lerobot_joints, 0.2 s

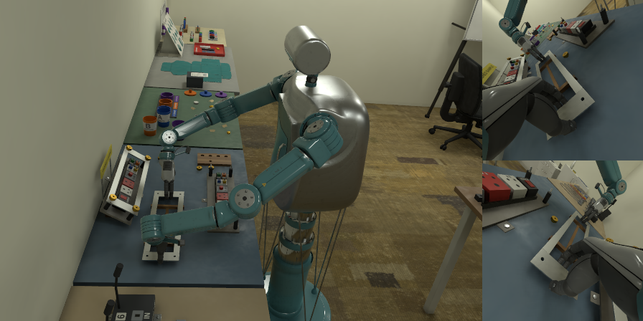R joints 63 18 -75 48 102 -58 -76, 532 -96 23, 0 -1 -100, 0 100 -1, 36, tips 15 22 124, 24 73 125, 7 73 125. L joints 56 26 -42 35 86 -79 -99, 533 273 22, 0 0 -100, 0 100 0, 36, tips 15 -21 125, 21 -72 126, 4 -73 125. Torso joints 348. Base. Camera 440 1380 1023, -11 -87 -49, -99 7 9
{"right_j1.pos": 62.8, "right_j2.pos": 18.0, "right_j3.pos": -75.0, "right_j4.pos": 47.8, "right_j5.pos": 101.5, "right_j6.pos": -58.3, "right_j7.pos": -76.4, "right_grip.pos": 38, "right_thumb_x.pos": 15.1, "right_thumb_y.pos": 21.8, "right_thumb_z.pos": 124.3, "right_index_x.pos": 23.5, "right_index_y.pos": 72.8, "right_index_z.pos": 125.1, "right_middle_x.pos": 6.8, "right_middle_y.pos": 72.9, "right_middle_z.pos": 124.8, "left_j1.pos": 56.0, "left_j2.pos": 25.6, "left_j3.pos": -42.3, "left_j4.pos": 34.9, "left_j5.pos": 85.9, "left_j6.pos": -78.9, "left_j7.pos": -99.0, "left_grip.pos": 38, "left_thumb_x.pos": 15.2, "left_thumb_y.pos": -20.9, "left_thumb_z.pos": 124.6, "left_index_x.pos": 21.3, "left_index_y.pos": -71.6, "left_index_z.pos": 125.7, "left_middle_x.pos": 4.3, "left_middle_y.pos": -72.6, "left_middle_z.pos": 125.3, "t1.pos": 348.4, "forward.pos": 0.0, "left.pos": 0.0, "turn_left.pos": 0.0}

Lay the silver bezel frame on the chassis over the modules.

{"right_j1.pos": 65.5, "right_j2.pos": 22.5, "right_j3.pos": -77.5, "right_j4.pos": 56.4, "right_j5.pos": 102.3, "right_j6.pos": -58.0, "right_j7.pos": -70.8, "right_grip.pos": 22, "right_thumb_x.pos": 15.4, "right_thumb_y.pos": 29.6, "right_thumb_z.pos": 123.2, "right_index_x.pos": 23.8, "right_index_y.pos": 69.7, "right_index_z.pos": 124.9, "right_middle_x.pos": 6.7, "right_middle_y.pos": 69.4, "right_middle_z.pos": 123.8, "left_j1.pos": 54.3, "left_j2.pos": 29.7, "left_j3.pos": -41.7, "left_j4.pos": 46.2, "left_j5.pos": 86.1, "left_j6.pos": -80.9, "left_j7.pos": -91.7, "left_grip.pos": 22, "left_thumb_x.pos": 15.4, "left_thumb_y.pos": -28.7, "left_thumb_z.pos": 123.5, "left_index_x.pos": 21.1, "left_index_y.pos": -65.1, "left_index_z.pos": 124.6, "left_middle_x.pos": 4.3, "left_middle_y.pos": -70.6, "left_middle_z.pos": 124.8, "t1.pos": 348.5, "forward.pos": 0.0, "left.pos": 0.0, "turn_left.pos": 0.0}
